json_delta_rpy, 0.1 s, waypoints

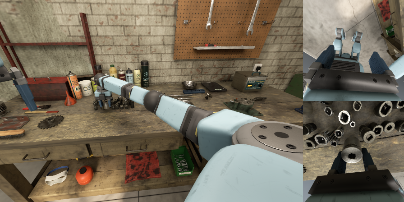R 821 -438 69, 0 0 -100, -70 -72 0, 44. L 432 -31 383, 0 0 -100, 0 -100 0, 94. Camera 126 -71 498, 55 -68 -49, -78 -63 0

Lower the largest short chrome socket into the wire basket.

{"right": {"position": {"x": -22.4, "y": 7.7, "z": 70.9}, "rotation": {"roll": -0.1, "pitch": -0.1, "yaw": 0.3}, "grip": 0.40}, "left": {"position": {"x": -1.0, "y": 0.6, "z": 0.5}, "rotation": {"roll": 0.0, "pitch": -0.1, "yaw": 0.0}}}
